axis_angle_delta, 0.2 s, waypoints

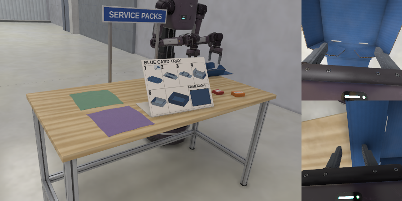R 367 -95 95, 1 1 -100, 9 100 1, 46. L 389 158 109, 0 0 -100, -100 10 0, 110. Base. Camera 1780 -1538 533, -75 55 -37, 57 82 7

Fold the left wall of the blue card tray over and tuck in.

right position: -0.1 -0.1 -0.3; rotation: -0.77 0.42 -0.48 0.5; gripper: 4.6
left position: 0.2 1.7 0.2; rotation: 0.89 0.44 -0.09 0.1
base: 0.0 0.0 0.0
